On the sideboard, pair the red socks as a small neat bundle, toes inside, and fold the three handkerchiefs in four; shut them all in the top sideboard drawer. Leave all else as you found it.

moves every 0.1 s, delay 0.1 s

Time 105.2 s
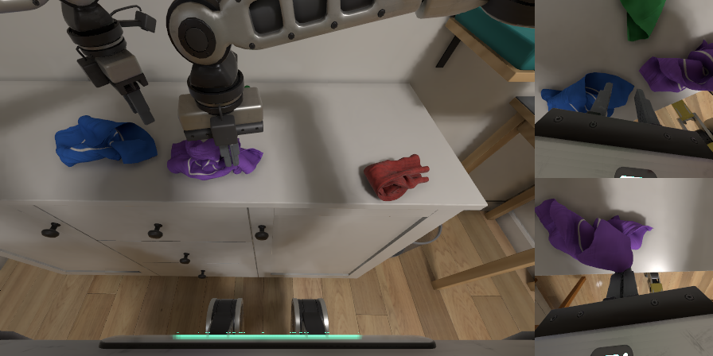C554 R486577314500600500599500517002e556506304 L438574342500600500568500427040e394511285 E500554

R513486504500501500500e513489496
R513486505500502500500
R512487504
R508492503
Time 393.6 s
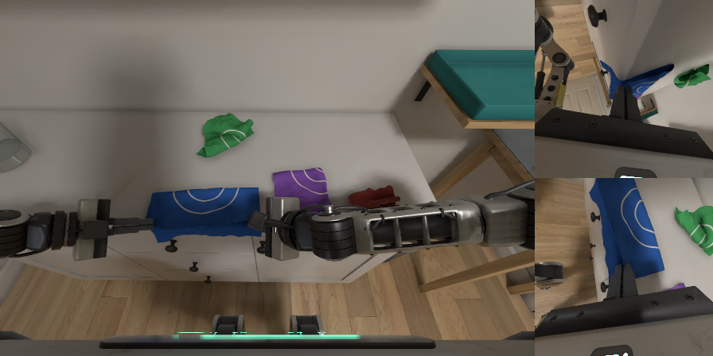C554 R492617302440569541503451587002e597568280 L436618302573560533502450587002e371533240 E500554

hold
R500494505499500500500 L500494505499500500500
R500488509497500500500 L500488511497500500500
R500486511495500500500 L500486514495500500500
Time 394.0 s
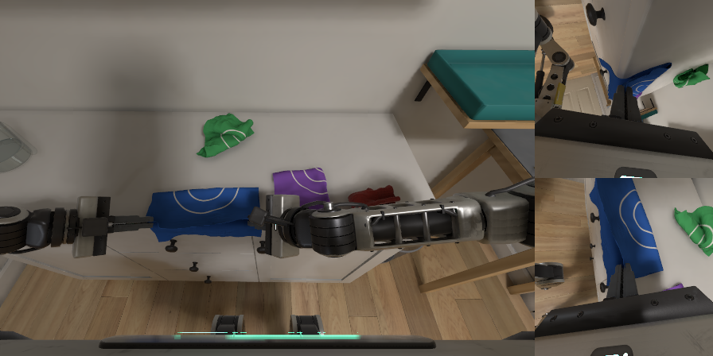C554 R492615303440569540503452588002e597567281 L436616303573560532502451587002e371533240 E500554

R500486511495500500500 L501486513495500500500
R500486511495500500500 L500486513495500500500
R501485510495500500500 L500485513496500500500
R501485510496500500500 L500485514496500500500
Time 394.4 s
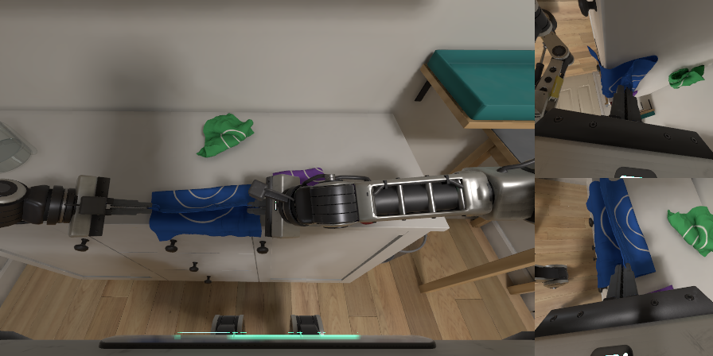C554 R492609308440572535503459591002e597561286 L436610309573563527502458591002e371532241 E500554

R500486511496500500500 L500486513495500500500
R500490513494500500500 L500489514494500500500
R500492515492500500500 L501492516493500500500
R500493516492500501500 L501493517492500500500
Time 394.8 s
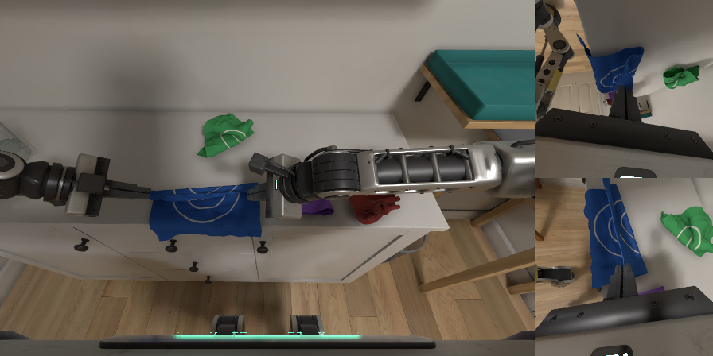C554 R493604313440574529503466594002e597554289 L436604315573565522502465594002e372533244 E500554

R501493517492500501500 L500493516492500500500
R501494516492500500500 L500493516492500500500e504502519
R500493516492500500500 L500493516492500501500e505500521
R500494516492500500500 L500493517492500501500
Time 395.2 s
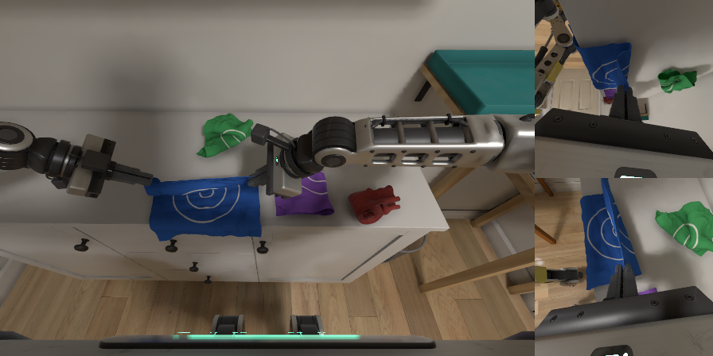C554 R493601320439577520503477597002e596547293 L436601322573567514502477597002e373535251 E500554

R501493517492500500500 L500493516492500500500
R501493516492500500500e494491506 L501493516492500500500
R500493516492500500500e493493506 L501494517492500500500
R500497518492500500500e492498505 L501497518492500500500
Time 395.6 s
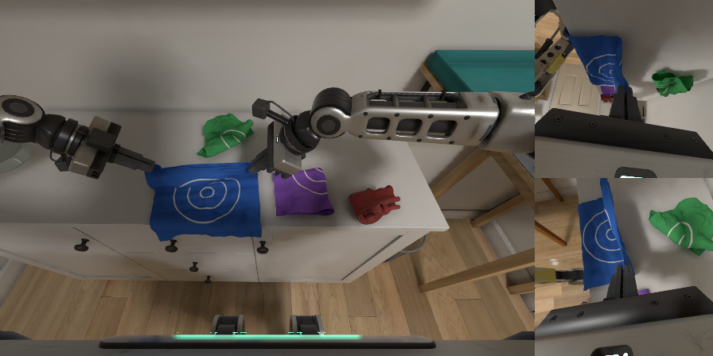C554 R493598327439579511503489599002e593543295 L437598329572569506503489599002e376535260 E500554

R500500520492500501500e490501505 L500500520493500500500
R501503521492500500500e488504505 L500502521493500501500
R501503521493500500500 L500502522492499501500
R500502522493501500500 L500502522492499500500
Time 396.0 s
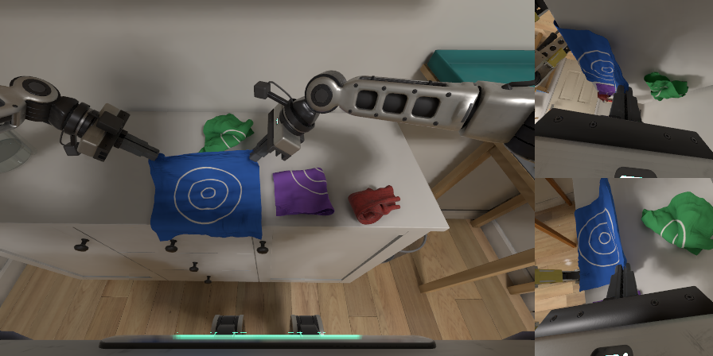C554 R493598336439579502503501600002e589543298 L437598338572570498503500600002e381537270 E500554

R500502522492501500500 L500502522493500500500
R501503521492500500500 L501503521493500500500
R501502518494500500500 L501502519494500500500
R500499506500500500500 L500499505499500500500
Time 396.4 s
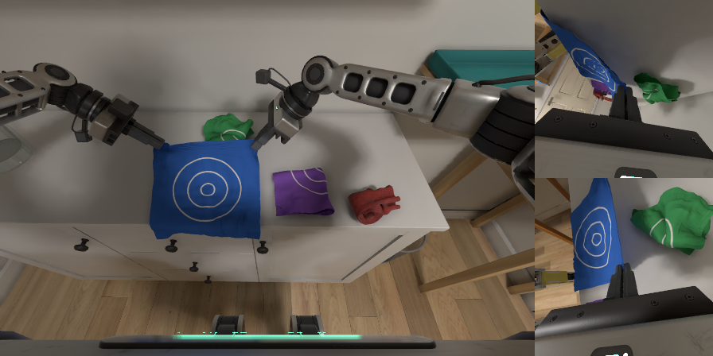C554 R494599345438578493504512599002e581546300 L437599347572569491502511599002e390540282 E500554

R500495491506500500500 L500496491506500501500
R500493483509500500500 L499494483509500500500
R500493482509500500500e519490495 L500493482509500500500
R500496483508500500500 L499495482509500500500
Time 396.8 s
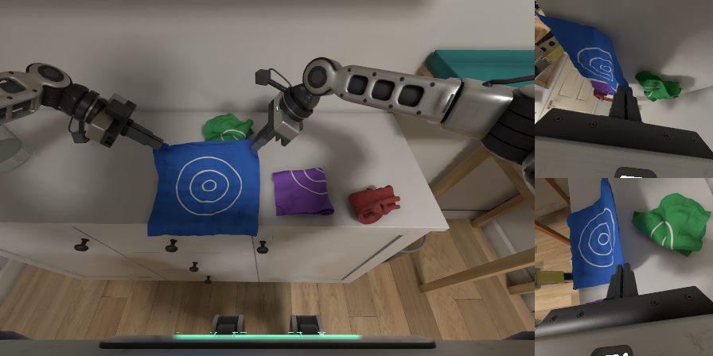C554 R494597342438579500504503600002e584545300 L437597343572569496503503600002e387539279 E500554

R500496481508500500500 L500495481508500500500
R499496480508500500500 L500496480508500499500
R499496480507500500500 L500496481508500499500
R500496481507500500500 L499497481508500500500
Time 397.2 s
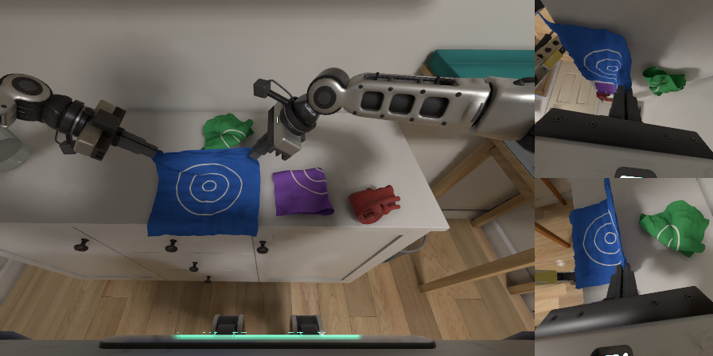C554 R493595334439578509504491600002e590541298 L437595335572569505502490599002e379537267 E500554

R500497481508500499500 L499497481507500500500
R499500483507500500500 L500500483506500500500
R499504485506500500500 L500504485506500500500
R500506487505499500500 L500507486506501500500
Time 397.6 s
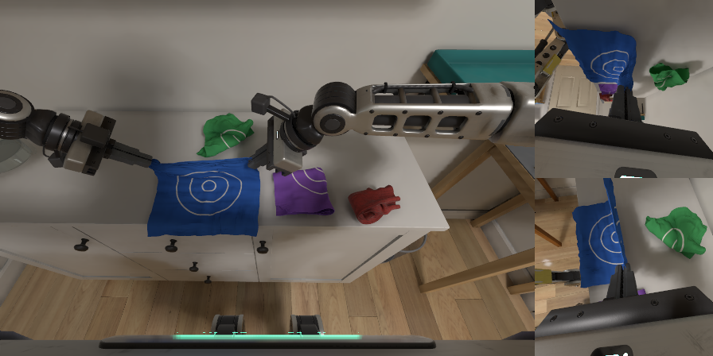C554 R493595326439577517504481598002e594540296 L437595328572568512502480598002e375535257 E500554

R500506487505499500500 L499506486505501499500
R500506487506500500500e502505497 L500506487505500499500
R499506487506500500500 L500506488505500500500
R499504492 L500504492503500500500
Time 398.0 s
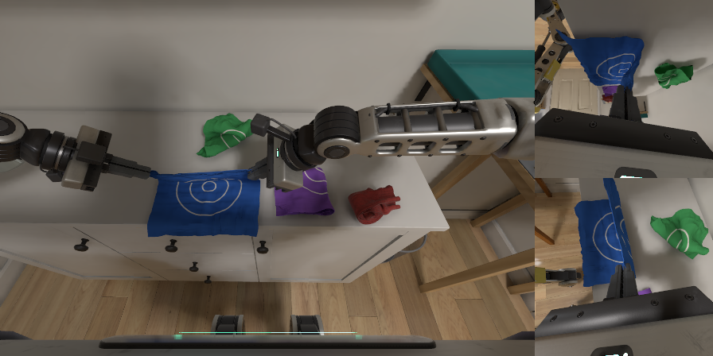C554 R493597320439576523503473596002e596542294 L436598322573567517502472596002e373534251 E500554

hold
L500500500500500500500
hold
hold
hold
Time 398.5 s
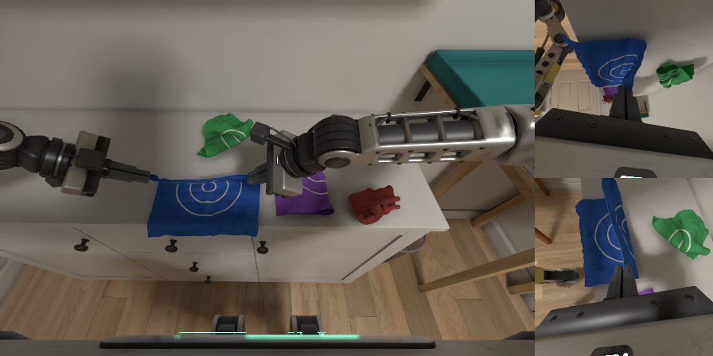C554 R493598319439575525503471596002e596544294 L436598320573566518502471596002e372533249 E500554

R500495499 L500494499
R500490499 L500488499
R501487499 L499485499
R500489498 L500487498501500500500
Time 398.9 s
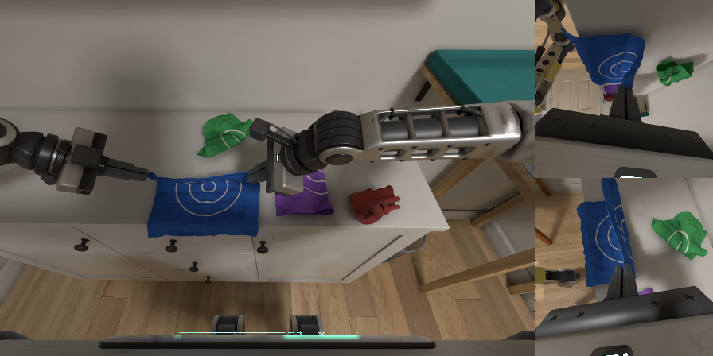C554 R493596319439575524503471596002e596543294 L436595320573566518502471596002e372533248 E500554

R500496494502500500500 L500496495502500500500
R499504491503500500500 L500505491503500500500
R500509489504501500500 L500509489504500500500
R500510489504501499500 L500509489504500500500
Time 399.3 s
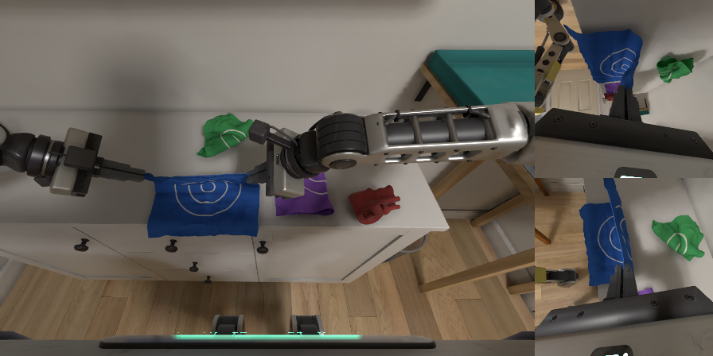C554 R493595316439575527503469595002e597543293 L436594317573566521502468595002e372531244 E500554

R500509489504500500500 L500509489504500500500
R499509490504500500500 L499509490504500500500
R500509491504500500500 L499511491503500500500
R500510492503500500500 L500511493503500500500
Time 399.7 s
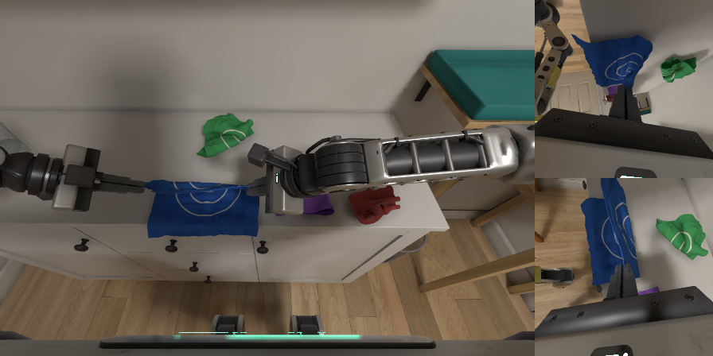C554 R492599311439573532504463593002e597548292 L436598313573564524502462592002e371530240 E500554

R500511494503500500500 L500511494503500500500
R500510494503500500500 L500511494503500500500
R500510494503500500500 L500511493503500500500
R500510494503500500500 L499511493503500500500
